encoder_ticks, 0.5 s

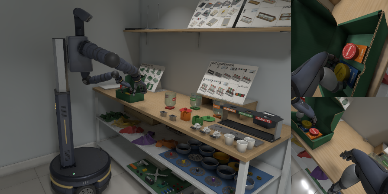R joints 65 75 -92 117 70 -32 15, 447 -252 908, -8 11 -99, 83 56 0, 96, tips 15 -12 123, 21 106 124, 4 106 126, -12 107 122, -28 103 103. L joints 8 13 -40 111 -13 -81 23, 462 94 821, 6 25 -97, -97 24 0, 51, tips 15 -15 125, 21 -81 125, 4 -80 126, -12 -75 122, -28 -76 109. Torso joints 756. Base. Camera -178 -1884 1354, 38 89 -26, 92 -39 2
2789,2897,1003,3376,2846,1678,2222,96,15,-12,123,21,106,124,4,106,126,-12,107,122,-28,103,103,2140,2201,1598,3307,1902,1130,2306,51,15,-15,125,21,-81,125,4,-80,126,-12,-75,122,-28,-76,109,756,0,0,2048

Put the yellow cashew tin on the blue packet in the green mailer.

2788,2897,1002,3376,2846,1678,2222,96,15,-12,123,21,105,124,4,106,126,-12,107,122,-28,105,103,2138,2202,1599,3304,1901,1136,2308,59,14,-10,125,21,-86,126,4,-85,126,-12,-80,122,-28,-82,109,756,0,0,2048
